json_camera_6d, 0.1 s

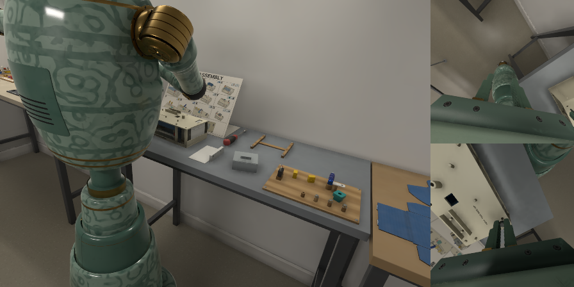R -294 -164 1131, -6 91 42, -77 22 -60, 9. L -569 -239 1156, -7 91 42, 99 1 14, 38. Base. Camera 1332, 7 -91 -42
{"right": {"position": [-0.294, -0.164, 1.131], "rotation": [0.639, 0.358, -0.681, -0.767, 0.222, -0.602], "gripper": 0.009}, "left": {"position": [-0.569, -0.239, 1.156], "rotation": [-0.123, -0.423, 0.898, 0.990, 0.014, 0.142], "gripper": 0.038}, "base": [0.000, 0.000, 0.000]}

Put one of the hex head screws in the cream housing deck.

{"right": {"position": [-0.296, -0.161, 1.133], "rotation": [0.641, 0.364, -0.676, -0.765, 0.220, -0.606], "gripper": 0.000}, "left": {"position": [-0.569, -0.239, 1.156], "rotation": [-0.123, -0.423, 0.898, 0.990, 0.014, 0.142], "gripper": 0.038}, "base": [0.000, 0.000, 0.000]}
